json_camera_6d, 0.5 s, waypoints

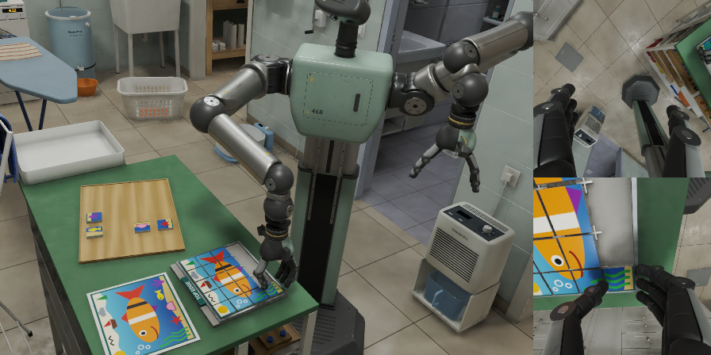R 20 284 1403, -4 90 43, 84 -20 50, 40, tips 0 -29 145, 23 28 147, 0 28 147, -23 28 147. L 448 -1 1285, -7 86 51, -98 -16 14, 126, tips 0 76 145, 23 -74 147, 0 -74 147, -23 -74 147. Base. Camera 1003, 7 -86 -51
{"right": {"position": [0.020, 0.284, 1.403], "rotation": [-0.537, -0.380, 0.753, 0.842, -0.196, 0.502], "gripper": 0.040, "thumb": [0.000, -0.029, 0.145], "index": [0.023, 0.028, 0.147], "middle": [0.000, 0.028, 0.147], "ring": [-0.023, 0.028, 0.147]}, "left": {"position": [0.448, -0.001, 1.285], "rotation": [-0.202, 0.489, -0.849, -0.977, -0.164, 0.137], "gripper": 0.126, "thumb": [0.000, 0.076, 0.145], "index": [0.023, -0.074, 0.147], "middle": [0.000, -0.074, 0.147], "ring": [-0.023, -0.074, 0.147]}, "base": [0.000, 0.000, 0.000]}

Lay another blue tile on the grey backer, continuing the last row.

{"right": {"position": [-0.038, 0.229, 1.428], "rotation": [-0.704, -0.335, 0.626, 0.709, -0.278, 0.648], "gripper": 0.040, "thumb": [0.000, -0.030, 0.145], "index": [0.023, 0.028, 0.147], "middle": [0.000, 0.028, 0.147], "ring": [-0.023, 0.028, 0.147]}, "left": {"position": [0.449, -0.001, 1.286], "rotation": [-0.202, 0.488, -0.849, -0.977, -0.162, 0.139], "gripper": 0.126, "thumb": [0.000, 0.076, 0.145], "index": [0.023, -0.074, 0.147], "middle": [0.000, -0.074, 0.147], "ring": [-0.023, -0.074, 0.147]}, "base": [0.000, 0.000, 0.000]}
